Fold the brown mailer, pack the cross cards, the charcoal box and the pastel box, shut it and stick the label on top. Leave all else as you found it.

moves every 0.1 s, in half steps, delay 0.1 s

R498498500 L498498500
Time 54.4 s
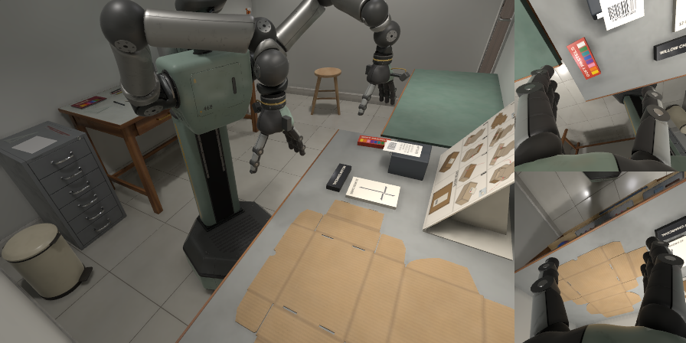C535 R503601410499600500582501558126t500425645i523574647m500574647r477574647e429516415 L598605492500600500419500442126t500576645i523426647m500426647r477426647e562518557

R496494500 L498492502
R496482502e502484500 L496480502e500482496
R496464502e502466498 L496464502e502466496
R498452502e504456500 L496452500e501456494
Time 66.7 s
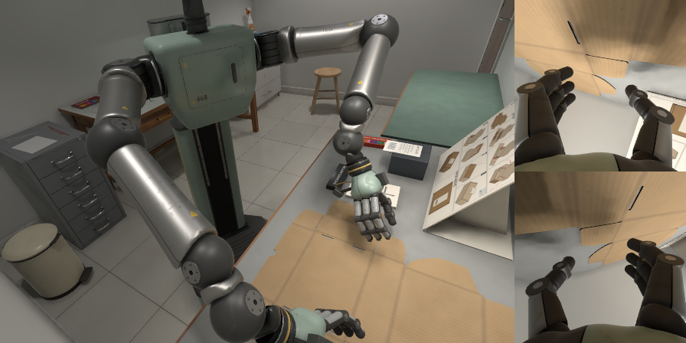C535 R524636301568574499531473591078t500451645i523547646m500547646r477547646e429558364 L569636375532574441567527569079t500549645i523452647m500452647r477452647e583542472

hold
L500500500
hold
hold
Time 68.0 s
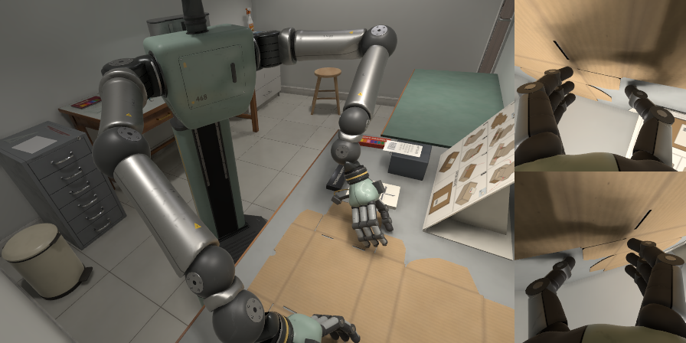C535 R524644303568573499531473591078t500451645i523547646m500547646r477547646e430563364 L569644377533574441567526569078t500548645i523452647m500452647r477452647e584549473

hold
hold
R480500514t500498500 L481502512t500503500
R461496526504500504500 L461498522501498506500
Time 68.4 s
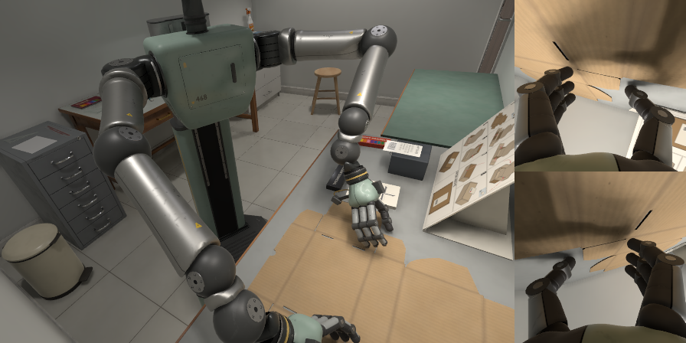C535 R524645303567574498531474591078t500452645i523547646m500547646r477547646e430563364 L569644376533574441567525569078t500548645i523452647m500452647r477452647e584549472

R444496532503502508500 L444496530505498509500
R440496533503504510500 L438498531509496509500
R440496533503504512500 L438498531511496509500
R442498532503504512500 L438500529511496507500e480494464
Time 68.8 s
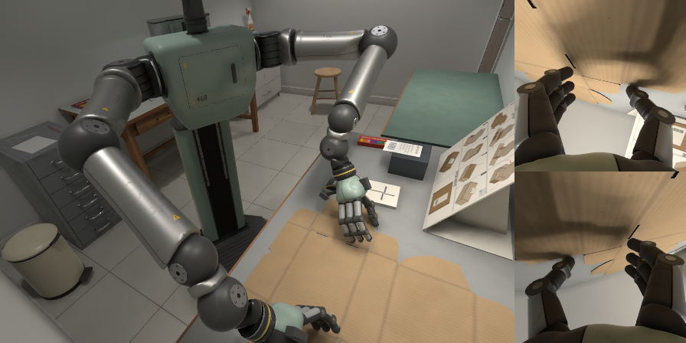C535 R512644309563578498534475591079t500450645i523547646m500547646r477547646e414554360 L558644382530578445565525572080t500550645i523452647m500452647r477452647e582549469

R442498532503504512500 L440500529511494507500e477492457
R442498532503504512500t500501500 L440500529509494507500e476492461
R442500530501502512500e460484499 L440500529509496507500t500499500e478498463
R446500528501502512500e460494499 L444500528509498505500
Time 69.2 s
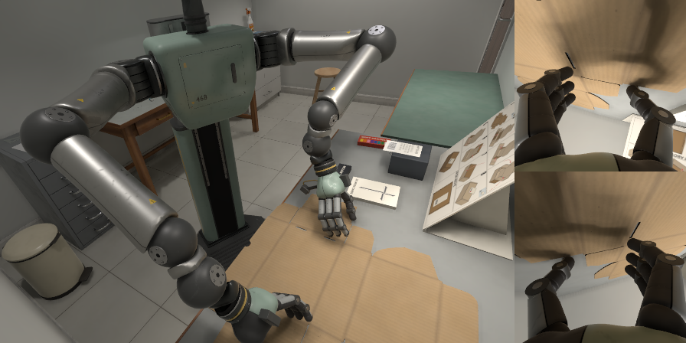C535 R501644315556583497539477589079t500450645i523547646m500547646r477547646e406549360 L547644388528583451562523575080t500551645i523452647m500452647r477452647e578547463

R467500520 L466500516506498503500
L487498507
hold
Lt500499500
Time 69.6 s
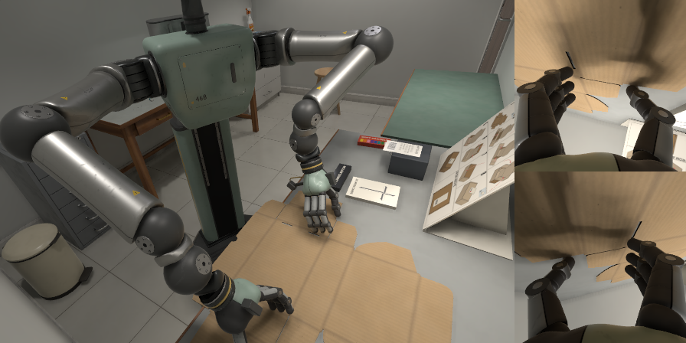C535 R494645319552585497541479589079t500451645i523547646m500547646r477547646e400548360 L539644391527585455560521577080t500550645i523452647m500452647r477452647e575547458

R500496502
hold
R500496502
R500496502
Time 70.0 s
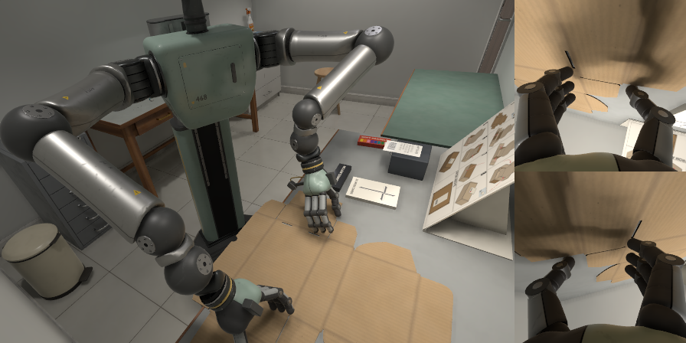C535 R494645319552586497541479589079t500451645i523547646m500547646r477547646e400547360 L539644391527586455560521577079t500550645i523452647m500452647r477452647e575547458

hold
R500496502
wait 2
R504462502t500503500i500496500m500496500r500496500 L502488500
R506432505498496500500t500507500i500493500m500493500r500493500 L504476498
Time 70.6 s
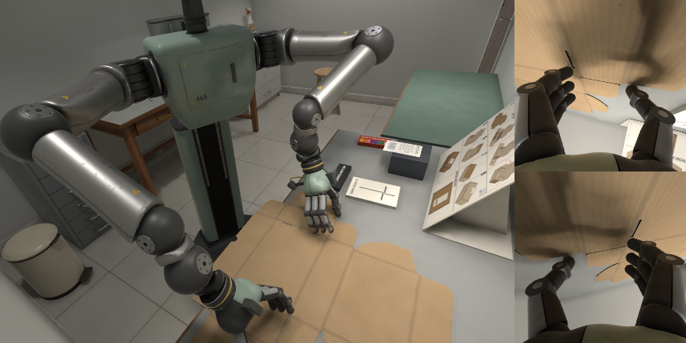C535 R494642319552586497541478589078t500451645i523547646m500547646r477547646e399546360 L539644391527586456560521577079t500550645i523452647m500452647r477452647e575546458

R492442519490484499500t500510500i500490500m500490500r500490500 L506470501
R474476537482474496500t500510500i500489500m500489500r500489500 L504472500
R465492544480468496500t500509500i500488500m500488500r500488500e447504506 L500472496
R463496546480468496500t500509500i500495500m500495500r500495500 L495474491502500500500
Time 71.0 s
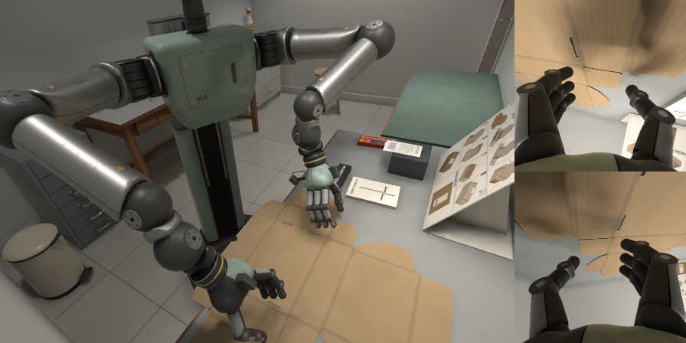C535 R491634324554584497528486595058t500460645i523536646m500536646r477536646e393541361 L540638391526585455560522577079t500550645i523452647m500452647r477452647e576544459

R460498548480468496500t500505500i500495500m500495500r500495500 L489478489506498501500
R460498550480466496500t500505500 L486482484508498501500
R460498550480466496500t500505499i500496500m500496500r500496500e446514514 L480488484510496501500
R460498548480466496500t500501500i500499500m500499500r500499500e444518518 L474494483510496501500e459478455
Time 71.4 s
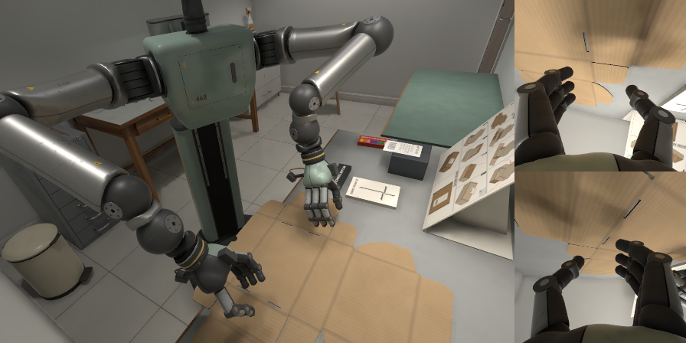C535 R483634334557582498503500600046t500467645i523531647m500531647r477531647e380542364 L538634388526588460559518578079t500549645i523452647m500452647r477452647e573540457

R458498548480468496500t500504499i500498500m500498500r500498500e446510518 L472496483510496501500e453468456
R460498548480468496500t500501500i500501500m500501500r500501500 L472494481510496501500e458480461
R462496550480466496500e449516522 L474494483512496501500e462492463
R462498550480466496500t500499500i500501500m500501500r500501500e449522524 L474496483512496501500e456488463
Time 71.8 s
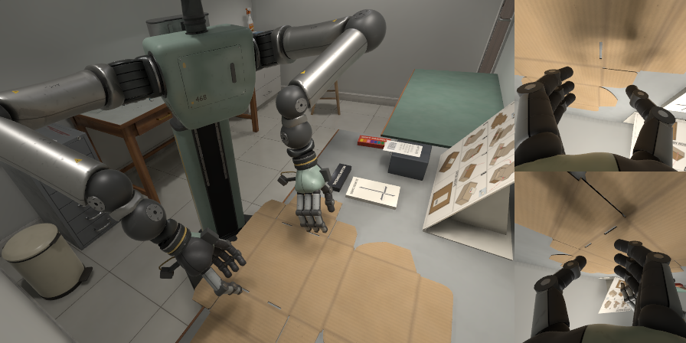C535 R474634344560580500478516596042t500469645i523529647m500529647r477529647e368544368 L531633383527591468557512582079t500549645i523452647m500452647r477452647e565535448

R460500550480468496500 L474496481510496501500e452482464
R460498548480468496500 L474496481510496501500e455486469
R462496550480466496500 L472496481510498501500
R464496548482466496500e457518527 L474496483510498501500
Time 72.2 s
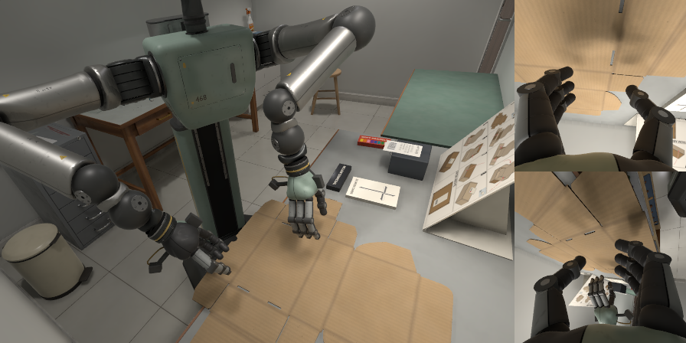C535 R466633354562578504457531585043t500469645i523530647m500530647r477530647e356547374 L526633379527593476554506584079t500549645i523452647m500452647r477452647e555532441

R464500548482468496500e458522531 L474496483510496501500e453494471
R465506546480468496500 L474496483510496501500e445486472
R471514541477472493500 L474496483510496501500e449494474
R482518536475478487500 L474496481510496501500e450496476
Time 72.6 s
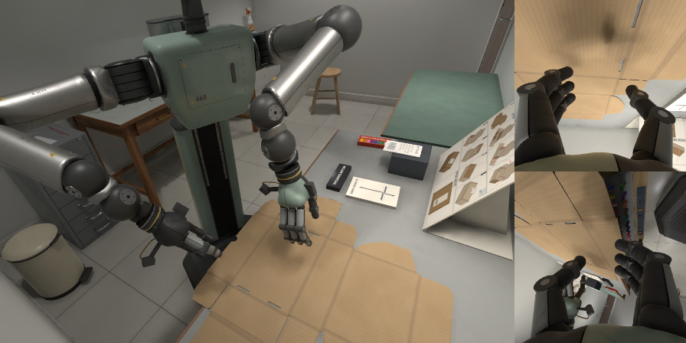C535 R458634364564577508439544566044t500468645i523530647m500530647r477530647e346551381 L520633375527595485552499585079t500549645i523452647m500452647r477452647e545530435

R490530533476484483500 L479506488508498501500e454498479
R495538530472488479500 L487512490504498500500e464500484
R499542526470490477500e481528526 L494518495502498500500
R503546525471492475500e492530513 L498520502
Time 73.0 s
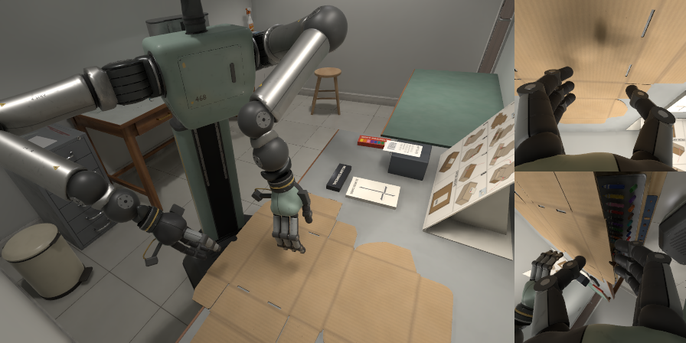C535 R456641371573568501440564548044t500468645i523530647m500530647r477530647e340556388 L516634372527596490550495586079t500549645i523452647m500452647r477452647e536529431

R505548523471492475500e502530502 L500522502
R506544521472492477500e509528493 L502520502
R500528514481496486500
L500502504
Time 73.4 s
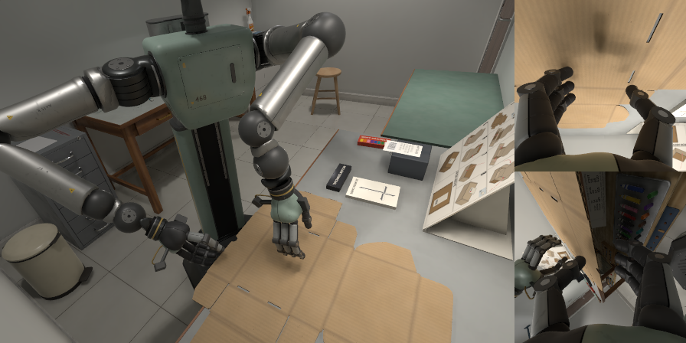C535 R457651375584554494450581531044t500468645i523530647m500530647r477530647e339562389 L516639372527596490550495586079t500549645i523452647m500452647r477452647e535532429

hold
hold
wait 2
R502500502 L502498502
R504500502
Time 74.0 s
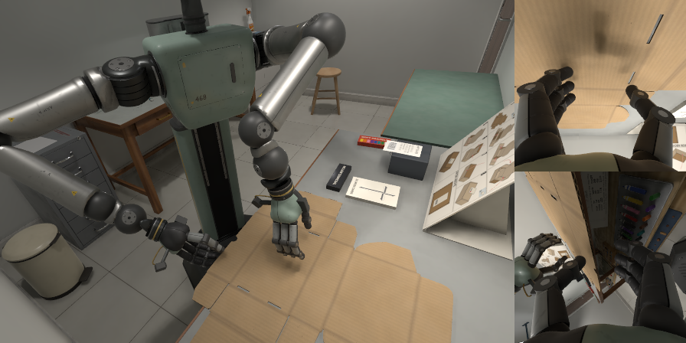C535 R457651375584553493451582530044t500468645i523530647m500530647r477530647e339563389 L515639372527596490550495586079t500549645i523452647m500452647r477452647e535533429

hold
hold
hold
R524494487 L500514502
R546488469 L500530502
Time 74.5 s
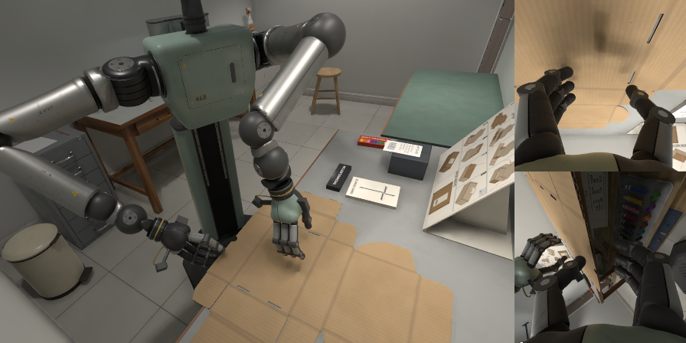C535 R458651375584553493451582530044t500468645i523530647m500530647r477530647e340563389 L515639372527596490550495586079t500549645i523452647m500452647r477452647e535533429

R550478469500498500500 L500540500
R539466478502500502500 L502536500
R523464491507504513500 L501524506
R514468498511506525500
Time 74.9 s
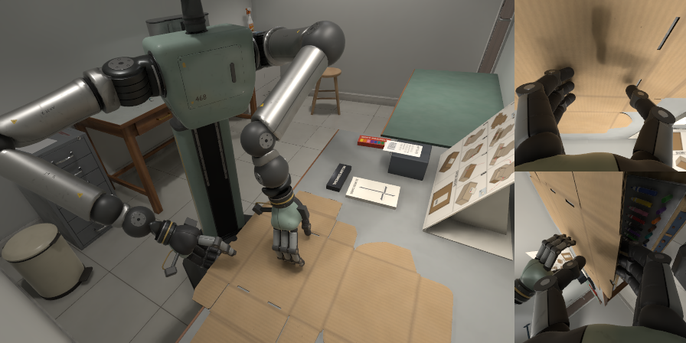C535 R467646369583555493449581531044t500468645i523530647m500530647r477531647e345562383 L515645371526596489550497587079t500549645i523454645m500452647r477452647e536537429

R515470496513506532500r500497500 Li500498502
R519468494512506536500r500495499 Li500497503
R521468494512506536500m500498500r500493499
R523468493512506534500r500491499e572462450 Li500496503
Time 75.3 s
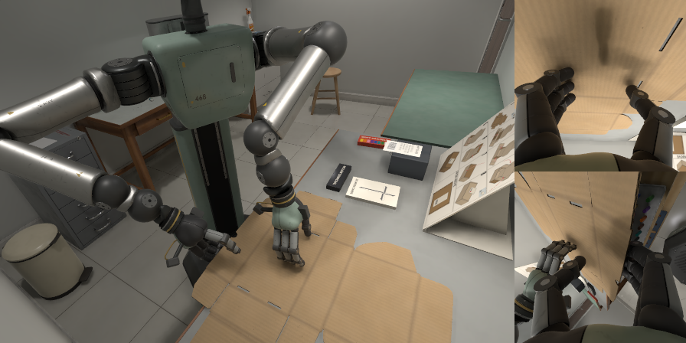C535 R469642368570571495435566538046t500468645i523530647m500532647r477536647e350559378 L515645371525596488550498587079t500549645i523454645m500452647r477452647e537537429

R527470491512506534500m500496499r500490498 Li500495503
R529474489510506535500i500499500r500489498
R534476488510504537500m500495499 Li500494503
R534480488512504536500r500490499
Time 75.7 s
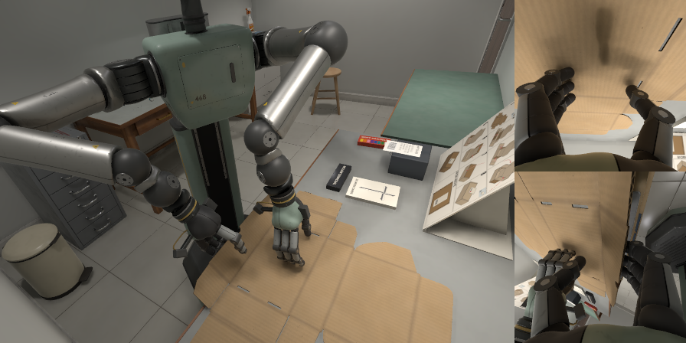C535 R472637365550587499423544546045t500468645i523531647m500532647r477533647e366551368 L515645371524596488550499587079t500549645i523455646m500452647r477452647e537537429

R536484484514504534500i500498500r500490499
R536490482516502534500m500496500 Li500493503
R542492481515500530500
R547496477513500526500
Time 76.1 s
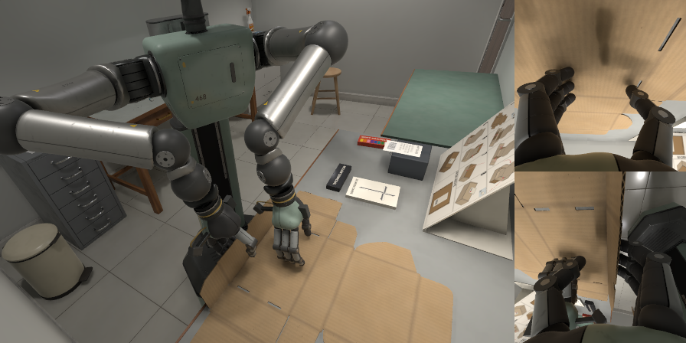C535 R479635361523597509415516550043t500468645i523530647m500530647r477529647e396542361 L515645371524596487550499587079t500549645i523454646m500452647r477452647e537537429

R553506474512500519500m500497499 Li500492502
R556512472509502513500
R545516477505502509500r500495499 Li500491502
R532516486504500504500i500496499r500497499
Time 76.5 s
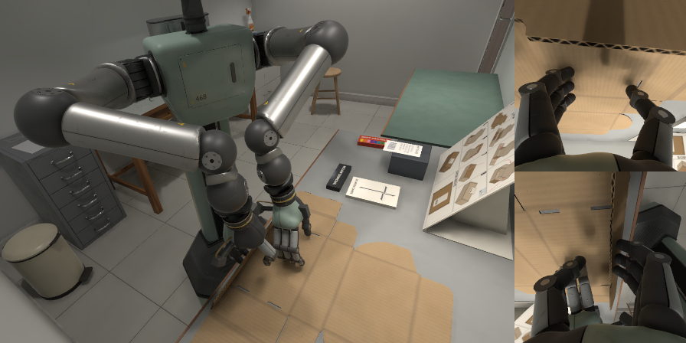C535 R487636357511598516414501551043t500468645i523532647m500529647r477526646e411542361 L515645371524596487550499587079t500549645i523454647m500452647r477452647e537537429

R519510492r500499499 Li500491501
R504502498i500494499 Li500490501
R483490512496500496500r500503500e466490496
R463480524493500489500i500493498r500505501e428486494
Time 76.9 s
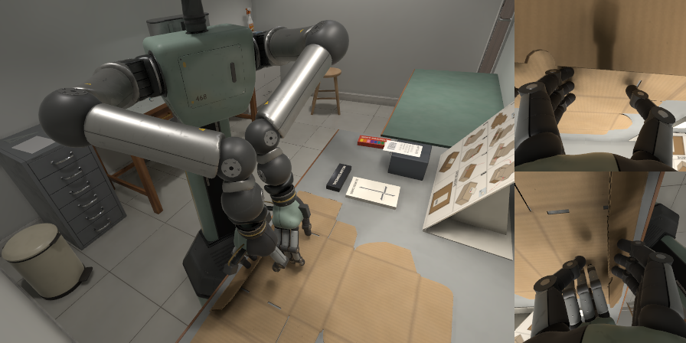C535 R491638355508598517414498551042t500468645i523533647m500529646r477525645e418543361 L515645371524596487550499587079t500549645i523454647m500452647r477452647e537537429

R448476528492500485500i500494498m500499500 L500522504i500490501
R444478530490500479500i500495499m500501500
R444484530487498474500
R444488528485498472500i500498500m500502500
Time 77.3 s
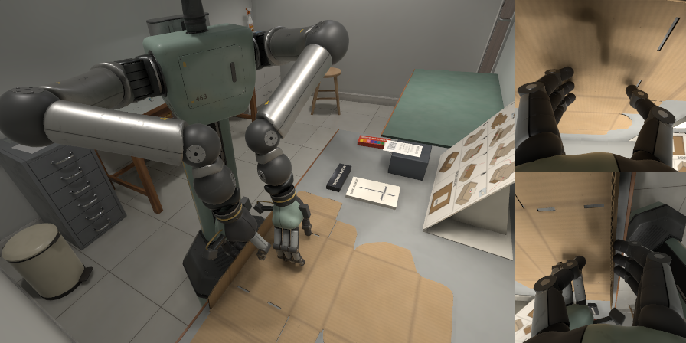C535 R482633360519598511415511551041t500468645i523528645m500528646r477529646e398541361 L515645371524596487550499587079t500549645i523453647m500452647r477452647e537537429

R440490513485500474500i500501500 Li500489501
R432494494486502478500i500503501
R427498472488502483500i500504501
R425500455488502485500 Li500488501
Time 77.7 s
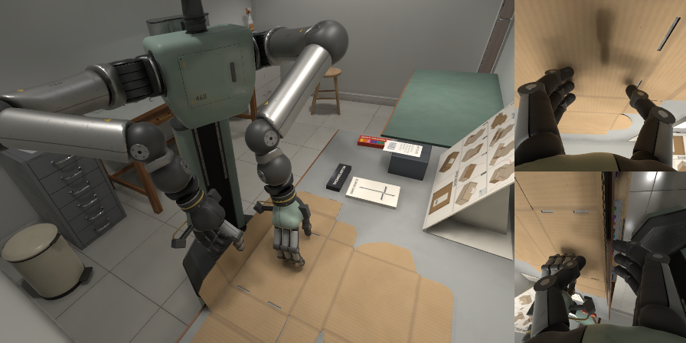C535 R469631363537593500419532549043t500468645i523527646m500529646r477529646e371545366 L515645371524596487550499587079t500549645i523454647m500452647r477452647e537537429

R425500451487502486500
R423500449485502486500
R427500451485502486500 Li500487501
R431500454487502488500
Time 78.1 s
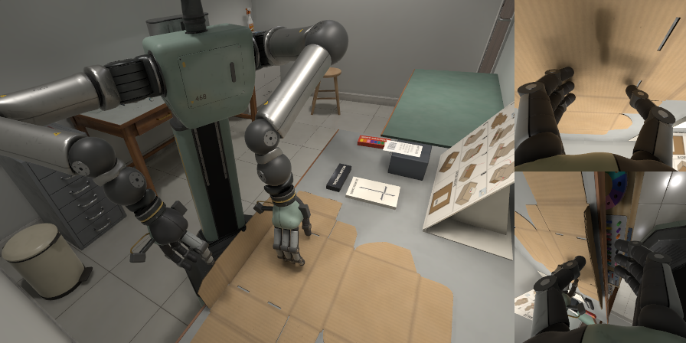C535 R453631353547588490424546546043t500468645i523529646m500529646r477529646e349550379 L515645371524596487550499587079t500549645i523454647m500452647r477452647e537537429

R459500471493500493500 Li500487500
R487500490
Li500486500
hold
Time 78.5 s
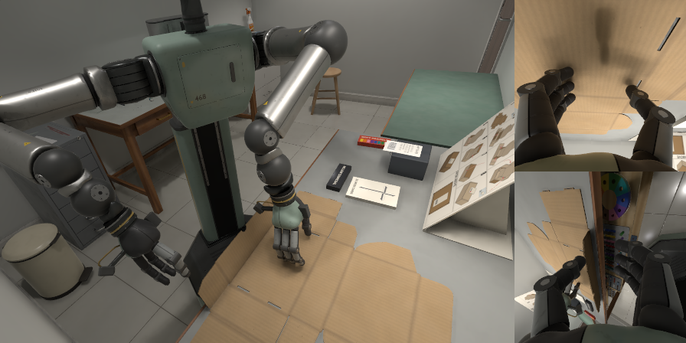C535 R443631346552584485427553543043t500468645i523530646m500529646r477529646e340553388 L515645371524596488550499587079t500549645i523453646m500452647r477452647e537537429

R500502502
R493522505
R491544509502500502500 Li500486501
R500550504
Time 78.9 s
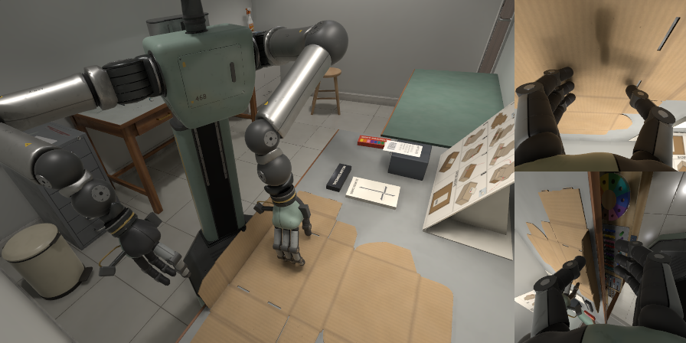C535 R443633347552584485427553543043t500468645i523530646m500529646r477529646e339553388 L515645371524596488550499587079t500549645i523453646m500452647r477452647e537537429

R511544493
R517540490e525500475
R523532489e529498471
R541506478502500502500e541492460 Li500485501
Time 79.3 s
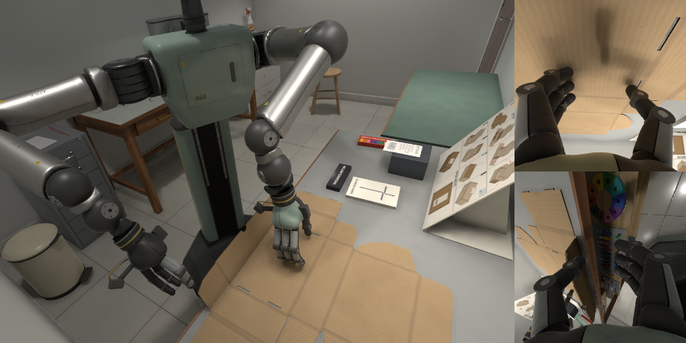C535 R444643346552585486427552543043t500468645i523530646m500529646r477529646e343555384 L515645371524596488550499587079t500549645i523453646m500452647r477452647e537537429

R556480470502502504500e556488454
R557472476501500506500e553484458
R550476488503500506500e552484464
R546480499504500504500
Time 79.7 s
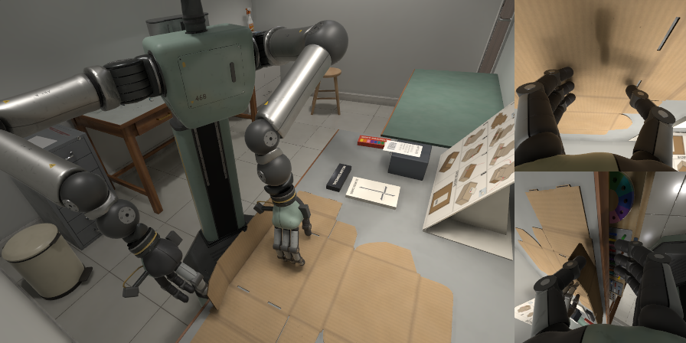C535 R454641341549586487425550544043t500469644i523530646m500529646r477529646e353552376 L515645371524596488550499586079t500549645i523453646m500452647r477452647e537537429

R545482507504500504500
R542486517503500506500t500499501 Li500484501
R541488525503500506500
R537492532504500504500
